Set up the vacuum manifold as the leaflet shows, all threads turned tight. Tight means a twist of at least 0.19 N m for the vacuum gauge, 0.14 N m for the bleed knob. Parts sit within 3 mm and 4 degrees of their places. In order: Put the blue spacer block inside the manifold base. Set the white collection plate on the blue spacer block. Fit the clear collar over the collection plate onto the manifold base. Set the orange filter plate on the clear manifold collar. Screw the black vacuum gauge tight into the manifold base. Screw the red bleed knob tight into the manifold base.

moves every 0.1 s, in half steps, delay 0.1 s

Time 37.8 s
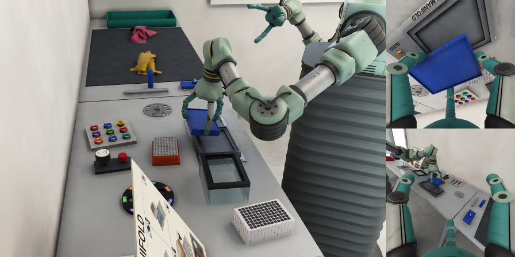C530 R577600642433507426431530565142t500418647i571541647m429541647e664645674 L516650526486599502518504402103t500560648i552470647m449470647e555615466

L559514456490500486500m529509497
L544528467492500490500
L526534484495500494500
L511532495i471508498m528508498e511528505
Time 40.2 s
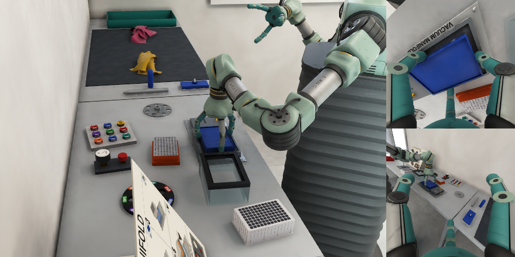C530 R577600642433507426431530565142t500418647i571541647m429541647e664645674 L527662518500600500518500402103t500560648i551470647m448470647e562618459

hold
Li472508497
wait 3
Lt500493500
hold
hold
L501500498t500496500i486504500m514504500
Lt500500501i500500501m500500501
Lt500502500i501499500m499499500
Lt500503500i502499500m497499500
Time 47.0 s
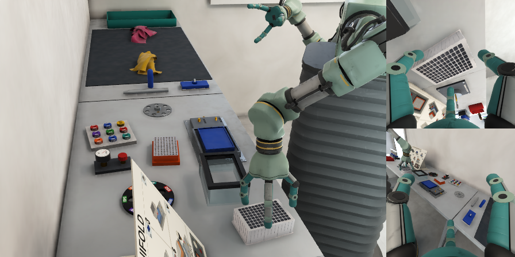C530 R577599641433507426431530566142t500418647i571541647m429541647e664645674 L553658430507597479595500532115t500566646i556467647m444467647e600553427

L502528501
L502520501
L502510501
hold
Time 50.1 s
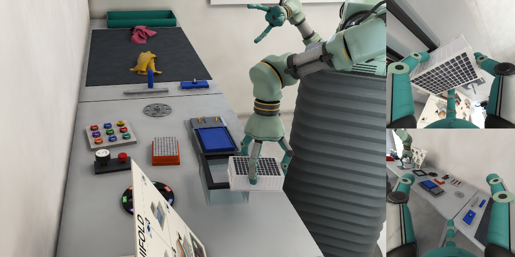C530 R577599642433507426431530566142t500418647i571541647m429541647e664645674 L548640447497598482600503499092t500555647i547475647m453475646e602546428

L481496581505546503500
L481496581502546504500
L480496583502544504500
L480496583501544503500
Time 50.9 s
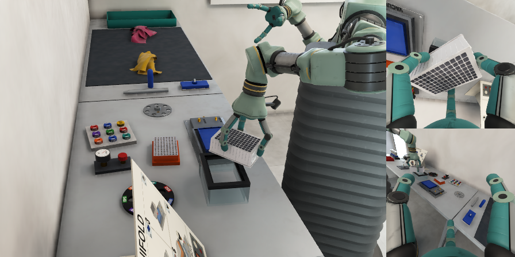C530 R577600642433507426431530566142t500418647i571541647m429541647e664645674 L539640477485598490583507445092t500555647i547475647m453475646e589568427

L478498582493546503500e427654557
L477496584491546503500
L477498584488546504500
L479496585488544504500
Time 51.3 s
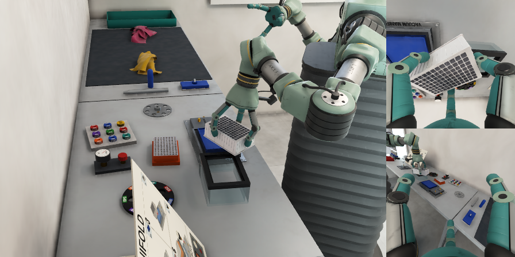C530 R577600641433507426431530566142t500418647i571541647m429541647e664645674 L535640491481598491564505424092t500555647i547474647m453474646e578597436

L480498583488544504500
L480498583488544504500e428514570
L479502580489544502500e435506567
L482522573491540503500e451510558
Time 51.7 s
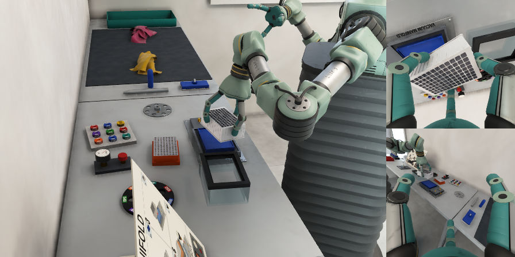C530 R577600642433507426431530566142t500418647i571541647m429541647e664645674 L531640507477597489541500409092t500555647i547474647m453474646e564603449

L486544560493534503500e471534553
L493556539496522502500
L499552519497512501500
L502532504t500489499i476508497m523509497
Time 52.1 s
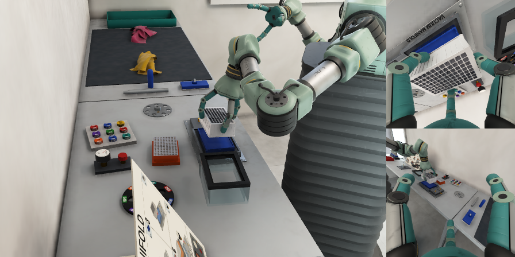C530 R577600642433507426431530566142t500418647i571541647m429541647e664645674 L528647518473596489520495402092t500555647i547474647m453474646e557608458

hold
hold
hold
L498504499
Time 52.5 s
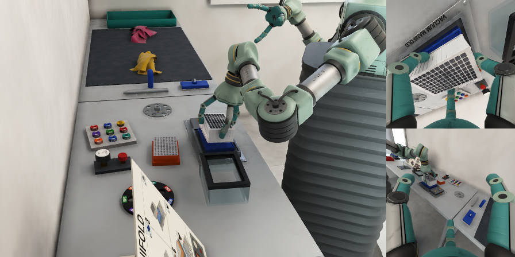C530 R577600642433507426431530566142t500418647i571541647m429541647e664645674 L528651519473596489518494402092t500555647i547474647m453474646e559611458

L497508498503500499500
L499512497
L501510498
L503510499
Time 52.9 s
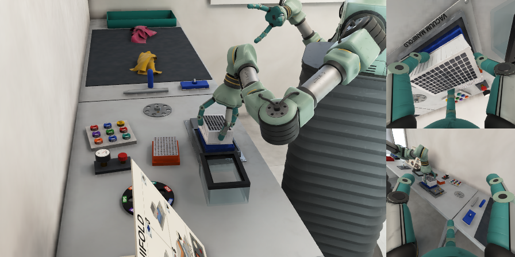C530 R577600642433507426431530565142t500418647i571541647m429541647e664645674 L527653519473596491518495402092t500555647i547474647m453474646e560613458

L503508499
L503506499
L503502499
L503498502i476507497m524508497
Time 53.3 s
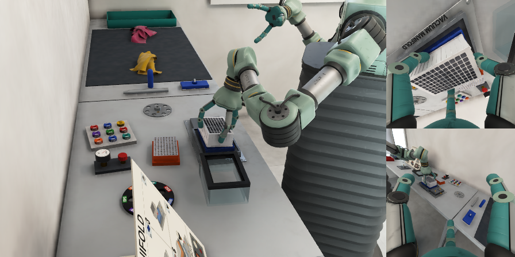C530 R577600642433507426431530565142t500418647i571541647m429541647e664645674 L527655519473596491518495402092t500555647i547474647m453474646e561615458

L505496503
L505496506
L505498506
L505500503502500497500
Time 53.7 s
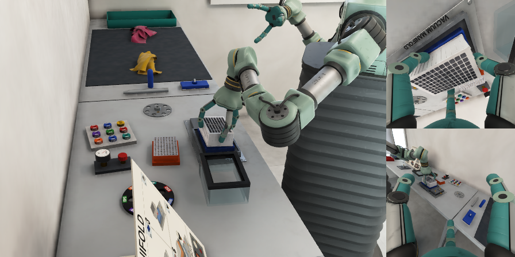C530 R577600642433507426431530565142t500418647i571541647m429541647e664645674 L527655519473596491518495402092t500555647i547474647m453474647e560615459

L503504499506500495500
L499506497508500491500
L498506496508500491500
L498504496
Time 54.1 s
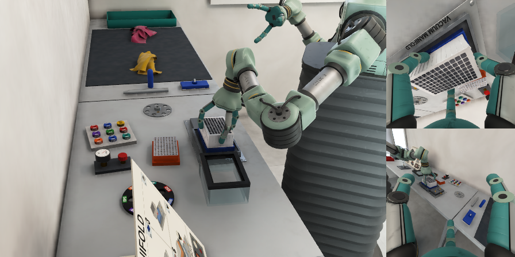C530 R577600642433507426431530565142t500418647i571541647m429541647e664645674 L527656519477597494518498402092t500555647i547474647m453474647e561615458

L498502496502500497500
hold
hold
hold
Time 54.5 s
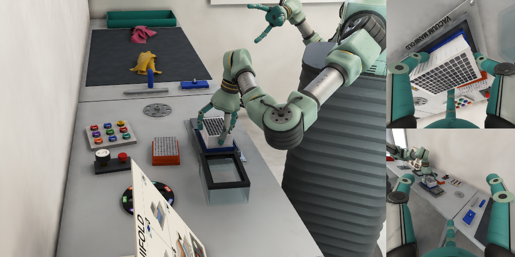C530 R577600642433507426431530565142t500418647i571541647m429541647e664645674 L527657519479598496518500402092t500554647i547474647m453474647e562616457

hold
L501500498
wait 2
L501498498
hold
Li475507497m525508497
hold
Lt500494500i485505499m515505499
L501500498t500499500i497501500m503501500
Lt500501500i501500500m499500500
Lt500503500i502499500m498499500
L503500499t500504500i502499500m497498500
Lt500506500i504497500m495497500
Lt500513500i512492500m489493500
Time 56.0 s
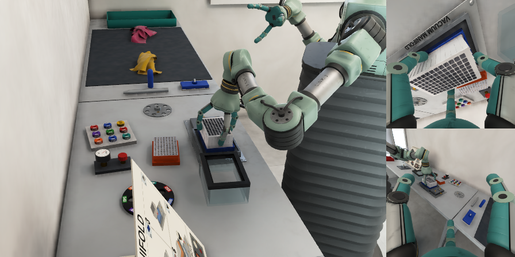C530 R577600642433507426431530565142t500418647i571541647m429541647e664645674 L527657519479598496518499402099t500557647i550472647m450472647e562616457

Lt500519500i520488499m483489500
Lt500520500i517489500m483490500
Lt500511500i510494500
Lt500504499i502498500
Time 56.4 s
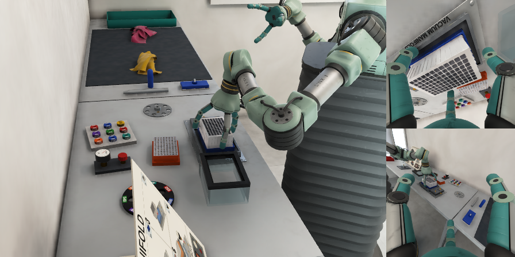C530 R577600642433507426431530565142t500418647i571541647m429541647e664645674 L527657519479598496518499402140t500578647i569461646m433462647e563616457

Lm500499500
hold
hold
L501488498
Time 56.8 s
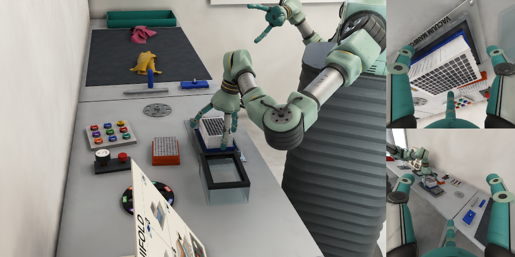C530 R577600642433507426431530565142t500418647i571541647m429541647e664645674 L527657519479598496518499402142t500582646i571459647m429459647e563616457

L501464498
L503436492
L507412476
L514414447501500498500
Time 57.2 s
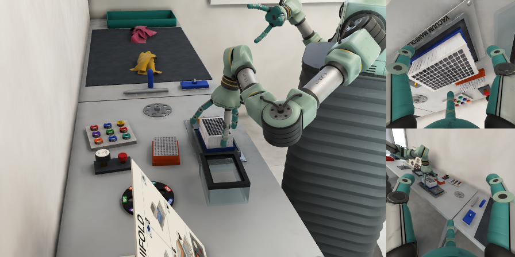C530 R577600642433507426431530565142t500418647i571541647m429541647e664645674 L527652518479598496518500402142t500582646i571459647m429459647e561612456

L521436413501502498500e546438425
L526464387499502497500e577454412
L528482374497502501500e597444404
L529488372493502503500e606420405
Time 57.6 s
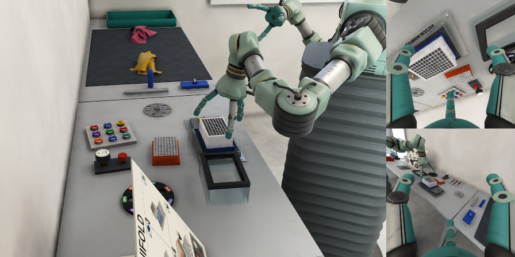C530 R577600642433507426431530565142t500418647i571541647m429541647e664645674 L530640505479598496517500402142t500582646i571459646m429459647e567600444

L529490375490502508500
L528488381488502511500e601326433
L526488387487504515500
L526488397488502514500
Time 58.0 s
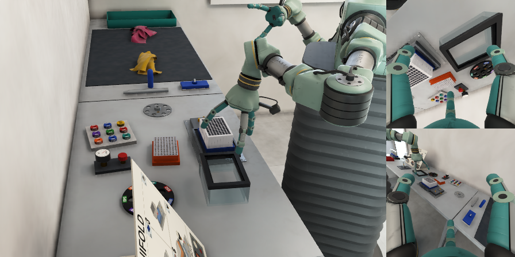C530 R577599641433507426431530565142t500418647i571541647m429541647e664645674 L535639483476597491517495401142t500582646i571459646m429459647e586579429

L523490416489502512500
L518492442493500507500
L510496468497500505500
hold
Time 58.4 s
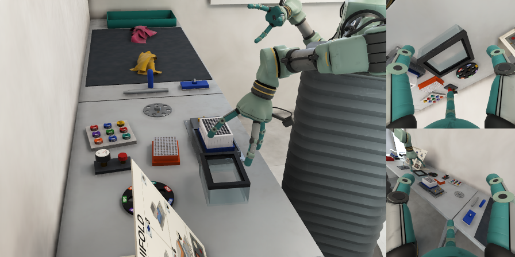C530 R577600642433507426431530566142t500418647i571541647m429541647e665645674 L538637467468594485515489402142t500582646i571459646m429459647e599554426

hold
hold
hold
hold
hold
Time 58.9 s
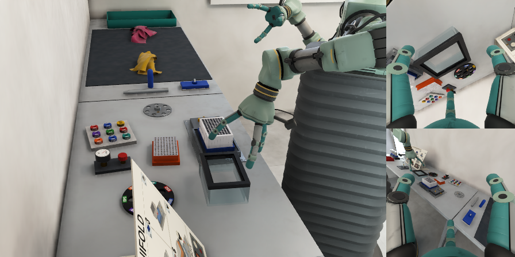C530 R577600642433507426431530566142t500418647i571541647m429541647e664645674 L538637465468593485516489402142t500582646i571459646m429459647e600553426

L496494499502500494500
L486492500506500487500
L476490500510502478500
L470488499512502472500
L465486498515502467500
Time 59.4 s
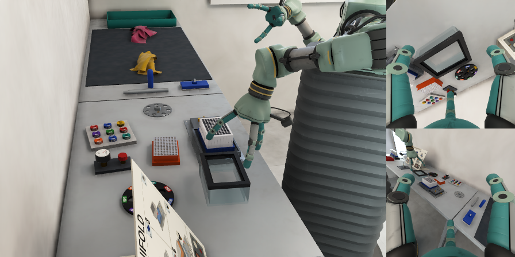C530 R577600642433507426431530566142t500418647i571541647m429541647e664645674 L536637465474596487515491402142t500582646i571459646m429459647e598554427

L464490500516502465500
L468508500516502470500
L478532500511500476500
L489554498506500487500
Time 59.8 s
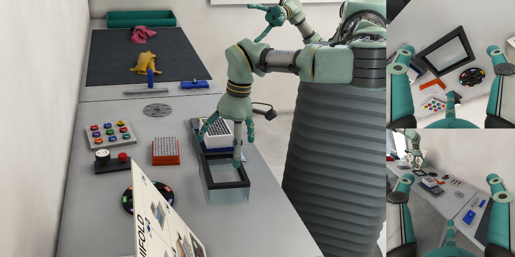C530 R577600642433507426431530566142t500418647i571541647m429541647e664645674 L530636465494600497512498401142t500582646i571459646m429459647e591566427

L498564499
L503562499
L504556501
L503544502
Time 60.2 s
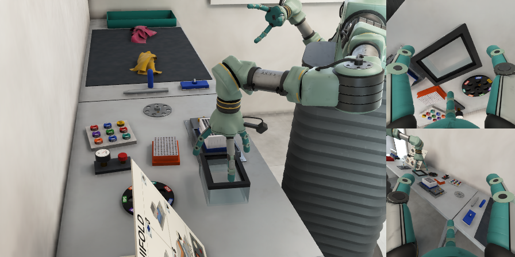C530 R577600641433507426431530566142t500418647i571541647m429541647e665645674 L528647465500600500512500401142t500582646i571459646m429459647e587576428

L503538502
L502528501
L503522499
hold
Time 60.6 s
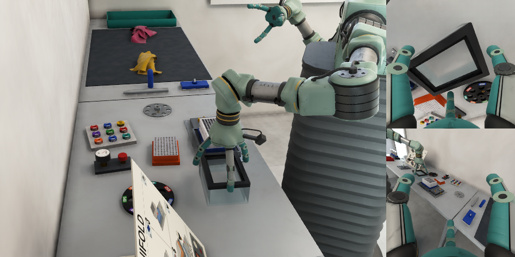C530 R577600641433507426431530566142t500418647i571541647m429541647e665645674 L528654465500600500512500401142t500582646i571459646m429459647e587580428

L504504501
hold
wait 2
Lt500490501i493505500m507504500
Lt500487501i490506500m510506500
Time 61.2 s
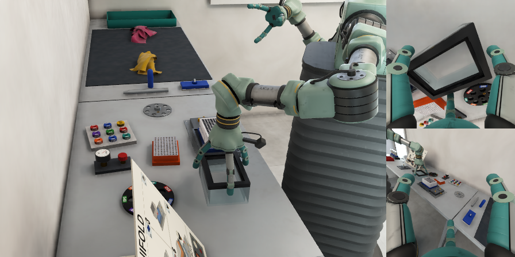C530 R577600641433507426431530566142t500418647i571541647m429541647e665645674 L528656465500600500512500401142t500582646i571459646m429459647e587581428

Lt500489500i490506500m509506500
Lt500497500i495503500m508505499
Lt500497502i490506503m509505503
Lt500487504i477513504m521511504
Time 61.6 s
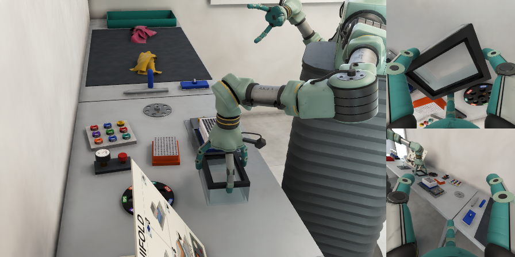C530 R577600641433507426431530566142t500418647i571541647m429541647e665645674 L528656465500600500512500401128t500571647i563464646m438464646e587581428

Lt500478503i467518502m531517503
hold
Lt500479502m531515501
hold
Li468515501
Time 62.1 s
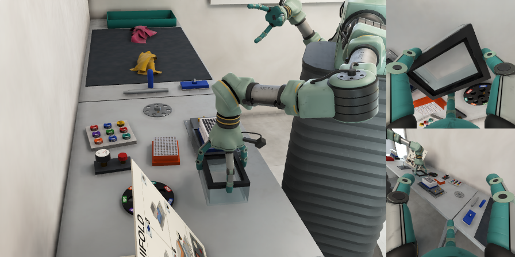C530 R577600641433507426431530566142t500418647i571541647m429541647e665645674 L528656465500600500512500401123t500569648i561467648m439466648e587581428

Lm532515501
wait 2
L503474499
L502446501
L500410507501500503500i467514501
L502388518498500506500
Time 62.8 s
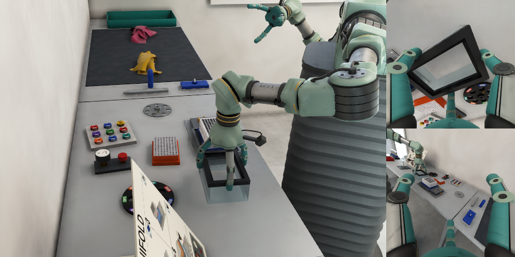C530 R577600641433507426431530566142t500418647i571541647m429541647e665645674 L528653465500600500512500401122t500567649i561467648m439467648e587579428

L504386544498498513500
L505402571496498519500t500483501i466514500m533513500
L506432598496498527500
L503458613496498527500
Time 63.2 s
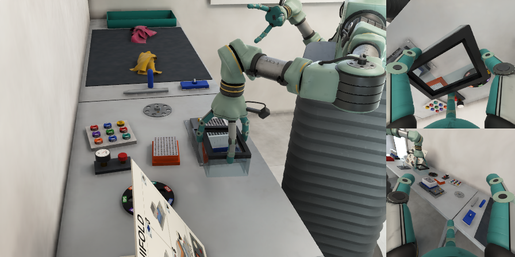C530 R577599641433507426431530566142t500418647i571541647m429541647e665645674 L528635471493600498513499401122t500567649i561467648m439467648e587576428

L499476623498496521500
L497484626499496509500i466513500m534513500
L495490628502496494500
L495492628504496481500
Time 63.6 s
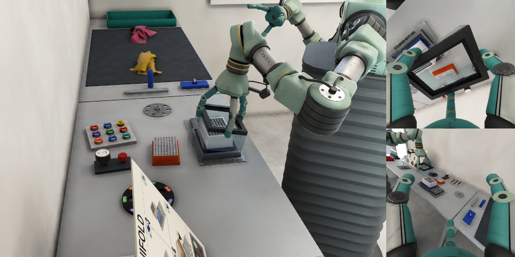C530 R577600641433507426431530566142t500418647i571541647m429541647e664645674 L528630492481598496515499401121t500567649i561466648m439466648e574593437

L497498619506496473500e404488587
L497506604507498471500t500484501i465513500e423486578
L499520569506498480500e455502552
L500528536t500485501m535512500e480526533
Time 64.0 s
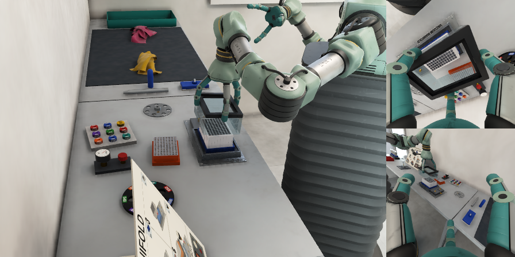C530 R577600642433507426431530566142t500418647i571541647m429541647e664645674 L527630514495600498517499401121t500567649i561466648m439466648e556593453

L503522509e498524511
L503510499503500499500e501516506
Le501506503
Li464512500m536512500
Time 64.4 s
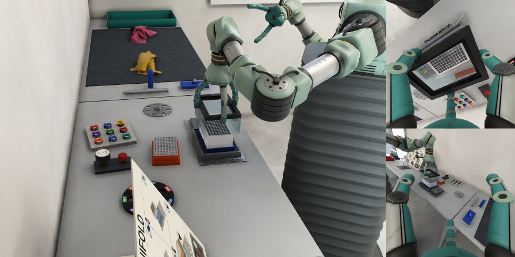C530 R577600642433507426431530566142t500418647i571541647m429541647e664645674 L527635519500600500517500401121t500567649i561466648m439466648e554596457

hold
hold
hold
hold
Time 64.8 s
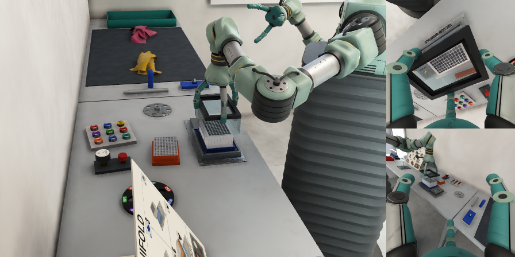C530 R577600642433507426431530565142t500418647i571541647m429541647e665645674 L527635519500600500517500401121t500567649i561466648m439466648e554597457

L502514497499500502500t500486501i465511500m535511500
L503532495
L503548495498500503500
L504546498t500487501i464512500m536511500
L504530501497500505500
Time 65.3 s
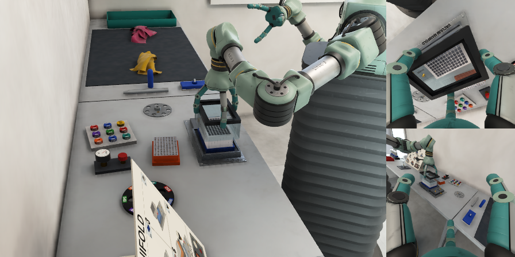C530 R577600642433507426431530565142t500418647i571541647m429541647e665645674 L527640518500600499517499401122t500567649i561466648m439466648e555600457

L504512501494500505500
L503498502493500507500
L503496502493500507500
L503502502
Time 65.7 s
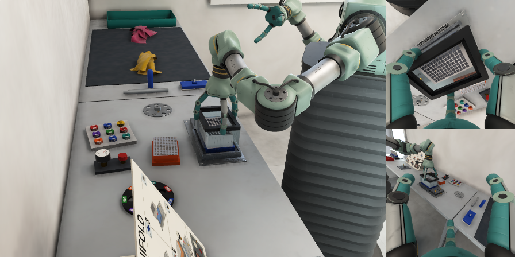C530 R577600642433507426431530566142t500418647i571541647m429541647e665645674 L527645518497600496517497402122t500567649i561466648m439466648e556603457

L504508501
L504512501t500488501i464511500
L503510499
L503512499t500489501i463511500m536510500
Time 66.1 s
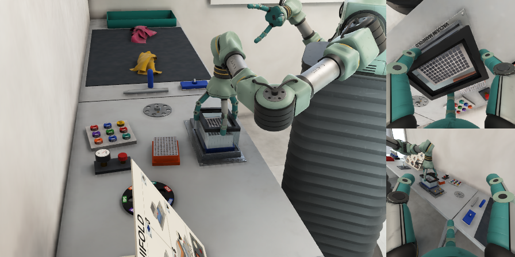C530 R577600642433507426431530565142t500418647i571541647m429541647e665645674 L527646518495600494517495402122t500567649i561466648m439466648e556603458

L501512498
L503506499
hold
L503496502i463510500
